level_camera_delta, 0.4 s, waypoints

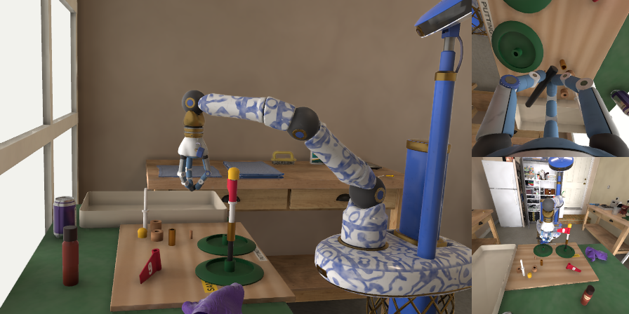R -121 300 1381, 0 100 1, -98 0 20, 8, tips 0 -17 146, 6 7 143, -7 7 143. Base. Camera 521, 1 15 99, 100 -4 0

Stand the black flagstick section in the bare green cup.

R500500499499499499492t500510495i494493495m505494496 B472431514
